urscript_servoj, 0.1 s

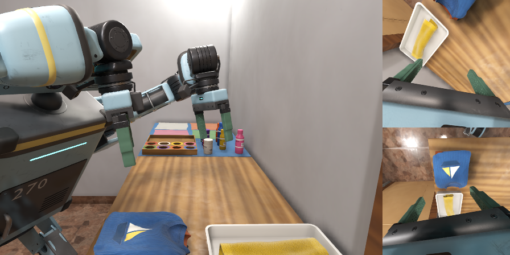R joints 157 24 -87 101 -63 93 42, 443 -51 295, 13 9 -99, -62 78 -1, 110. L joints 154 40 -92 96 105 -97 -68, 539 202 281, 22 -1 -98, -80 57 -19, 110. Torso joints 304. Base. Camera 761 -451 455, -40 89 -22, 91 41 2
servoj([2.7465, 0.4224, -1.5227, 1.7668, -1.0974, 1.6281, 0.7253]) # right
rq_move(0) # right
servoj([2.6810, 0.6967, -1.6019, 1.6741, 1.8263, -1.6989, -1.1867]) # left
rq_move(0) # left
set_torso([0.304])
set_base([0.000, 0.000, 0.0000])

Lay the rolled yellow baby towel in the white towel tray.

servoj([2.7466, 0.4323, -1.5161, 1.7751, -1.0767, 1.6426, 0.7194]) # right
servoj([2.6887, 0.7089, -1.5983, 1.6931, 1.8425, -1.7088, -1.1629]) # left
set_base([0.000, 0.000, 0.0001])
